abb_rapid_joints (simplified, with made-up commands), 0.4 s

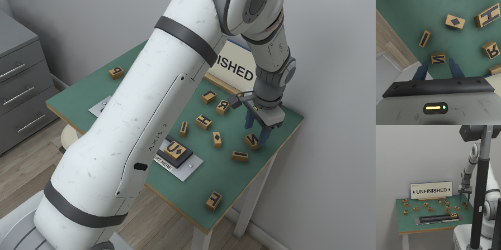R joints -1 44 99 0 37 -155, 617 10 51, 0 0 -100, 40 92 0, 54. Torso joints 569. Camera 36 -217 745, 52 41 -75, 66 -75 5
MoveAbsJ [-1.0,44.3,99.1,0.0,36.6,-155.5], v10, fine, tool0;
g_MoveTo 53.8;
Set_torso [569.3];

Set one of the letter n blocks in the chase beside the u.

MoveAbsJ [-1.1,44.6,99.2,-0.2,36.1,-155.2], v10, fine, tool0;
